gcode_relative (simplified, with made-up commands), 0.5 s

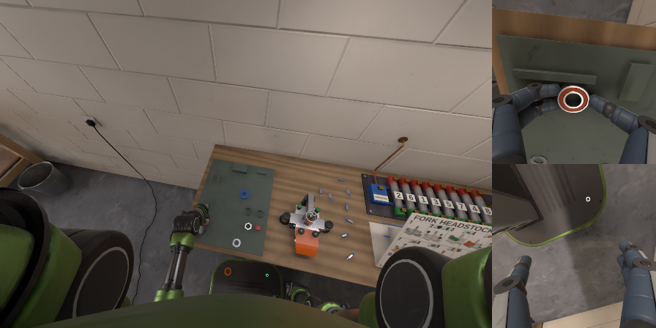R 31 -206 538, 8 -3 -100, 95 -29 9, 126, tips 0 -75 146, 12 74 147, -12 74 147. L 326 221 828, 1 0 -100, 99 -12 1, 36, tips 0 27 129, 12 -26 131, -12 -25 131. Base. Camera 99 6 1727, 53 4 -84, 8 -100 0

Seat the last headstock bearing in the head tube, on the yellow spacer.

T2 G91 G1 X0.3 Y-1.0 Z11.2 A0.0 B0.0 C-0.5 S19.6
T2 M100 (thumb) 0.0 -1.5 -1.0
T2 M100 (index) 0.0 2.9 -0.6
T2 M100 (middle) 0.0 2.8 -0.6
